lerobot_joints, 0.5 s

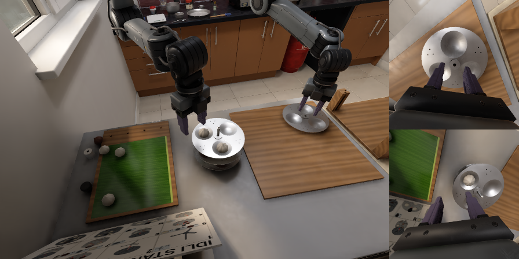R joints -5 0 -21 102 -12 -98 5, 373 -95 190, 0 0 -100, -46 89 0, 54. L joints -16 3 26 89 -37 -73 -35, 284 391 62, 0 0 -100, 72 70 0, 45. Torso joints 720. Base. Camera 755 -148 587, -67 10 -74, 20 98 -5
{"right_j1.pos": -4.8, "right_j2.pos": 0.2, "right_j3.pos": -20.7, "right_j4.pos": 102.2, "right_j5.pos": -11.5, "right_j6.pos": -97.8, "right_j7.pos": 4.7, "right_grip.pos": 58, "left_j1.pos": -16.0, "left_j2.pos": 3.4, "left_j3.pos": 26.0, "left_j4.pos": 89.2, "left_j5.pos": -36.5, "left_j6.pos": -73.0, "left_j7.pos": -35.0, "left_grip.pos": 48, "t1.pos": 719.6, "forward.pos": 0.0, "left.pos": 0.0, "turn_left.pos": 0.0}

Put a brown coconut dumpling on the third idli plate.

{"right_j1.pos": -6.3, "right_j2.pos": -1.3, "right_j3.pos": -10.5, "right_j4.pos": 101.8, "right_j5.pos": -14.6, "right_j6.pos": -95.3, "right_j7.pos": 11.5, "right_grip.pos": 58, "left_j1.pos": -16.0, "left_j2.pos": 3.4, "left_j3.pos": 26.0, "left_j4.pos": 89.3, "left_j5.pos": -36.6, "left_j6.pos": -73.1, "left_j7.pos": -35.0, "left_grip.pos": 48, "t1.pos": 719.3, "forward.pos": 0.2, "left.pos": 0.0, "turn_left.pos": 0.0}
